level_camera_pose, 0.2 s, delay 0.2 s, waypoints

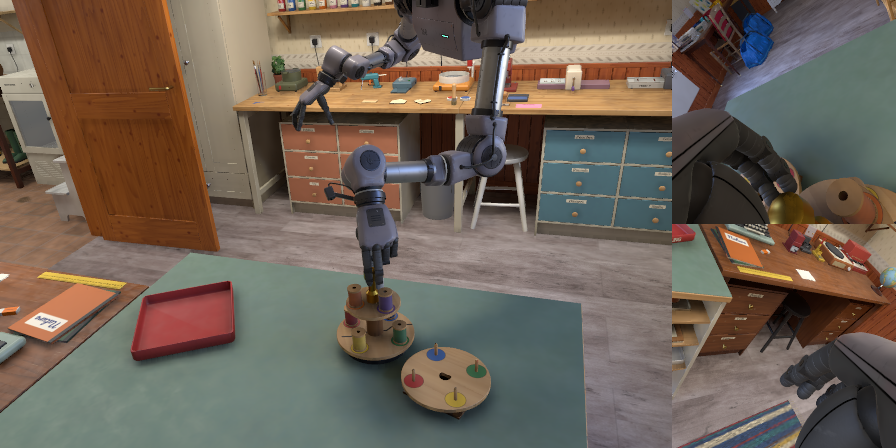R -116 488 1726, 0 100 0, -96 0 -30, 96, tips 15 -12 123, 26 105 124, 5 106 125, -16 106 122, -40 102 103. L 21 580 917, 1 100 0, -8 0 100, 36, tips 14 -21 124, 23 -72 125, 5 -72 125, -12 -43 55, -28 -40 51. Base. Camera 763, -4 45 89, 100 9 0
R471622681500600500404500470096t500500500i500500500m500500500r500500500l500500500 L505645479501600500492500600036t500500500i500500500m500500500r500500500l500500500 B500500500

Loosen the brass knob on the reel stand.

R471622681500600500404500471096 L505645479501600500569500573038r500502509l500502508
